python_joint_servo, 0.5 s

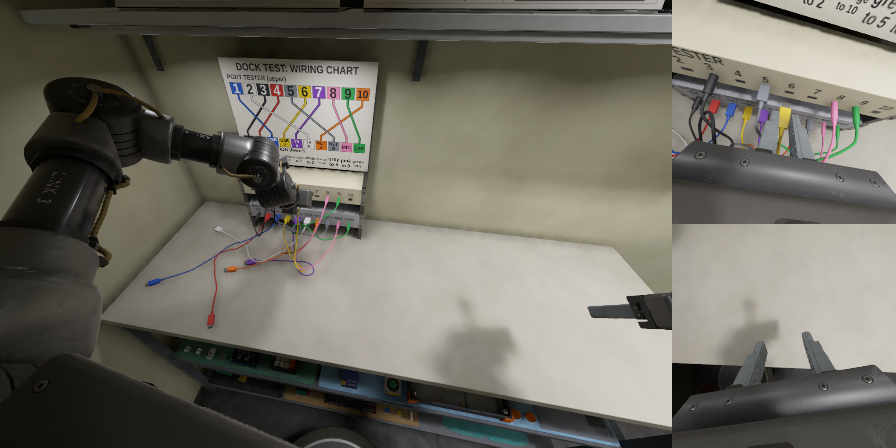R joints 128 71 -124 128 -64 -4 -55, 473 -400 244, 41 14 -90, 34 -94 1, 50. L joints 107 37 -124 107 -49 -37 -20, 661 298 197, 71 9 -70, 12 -99 0, 15. Torso joints 815. Base. Camera 129 24 656, 70 21 -69, 29 -96 0
right.servo_j([2.234, 1.240, -2.158, 2.233, -1.120, -0.074, -0.960])
right.gripper.move(0.050)
left.servo_j([1.871, 0.648, -2.172, 1.862, -0.860, -0.649, -0.351])
left.gripper.move(0.015)
torso.move(0.815)
base.move(0.000, 0.000, 0.000)

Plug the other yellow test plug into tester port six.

left.servo_j([1.859, 0.638, -2.166, 1.806, -0.832, -0.631, -0.395])
left.gripper.move(0.000)
